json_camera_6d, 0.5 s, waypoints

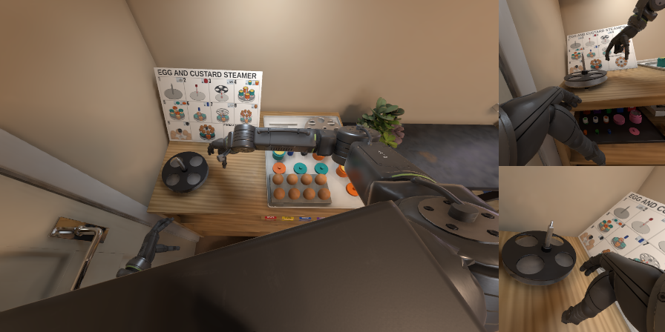R -124 -27 646, -21 62 75, -67 -65 36, 70, tips 12 -2 105, 20 81 105, 5 81 105, -8 33 56, -18 33 50. L -265 238 581, 48 3 87, 33 92 -22, 81, tips 13 10 103, 18 -89 104, 3 -90 105, -11 -90 102, -24 -88 86. Base. Head -15 60. Camera 631, 0 -50 -87
{"right": {"position": [-0.124, -0.027, 0.646], "rotation": [-0.716, 0.428, -0.552, -0.667, -0.653, 0.358], "gripper": 0.070, "thumb": [0.012, -0.002, 0.105], "index": [0.020, 0.081, 0.105], "middle": [0.005, 0.081, 0.105], "ring": [-0.008, 0.033, 0.056], "little": [-0.018, 0.033, 0.050]}, "left": {"position": [-0.265, 0.238, 0.581], "rotation": [0.809, -0.398, -0.431, 0.333, 0.917, -0.221], "gripper": 0.081, "thumb": [0.013, 0.010, 0.103], "index": [0.018, -0.089, 0.104], "middle": [0.003, -0.090, 0.105], "ring": [-0.011, -0.090, 0.102], "little": [-0.024, -0.088, 0.086]}, "base": [0.000, 0.000, 0.000], "head": [-0.260, 1.047]}

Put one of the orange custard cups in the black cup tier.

{"right": {"position": [0.085, -0.056, 0.661], "rotation": [-0.727, 0.512, -0.458, -0.678, -0.639, 0.363], "gripper": 0.070, "thumb": [0.012, -0.002, 0.105], "index": [0.020, 0.081, 0.105], "middle": [0.005, 0.081, 0.105], "ring": [-0.008, 0.033, 0.056], "little": [-0.018, 0.033, 0.050]}, "left": {"position": [-0.264, 0.238, 0.581], "rotation": [0.809, -0.399, -0.431, 0.334, 0.916, -0.221], "gripper": 0.081, "thumb": [0.013, 0.010, 0.103], "index": [0.018, -0.089, 0.104], "middle": [0.003, -0.090, 0.105], "ring": [-0.011, -0.090, 0.102], "little": [-0.024, -0.088, 0.086]}, "base": [0.000, 0.000, 0.000], "head": [-0.260, 1.047]}
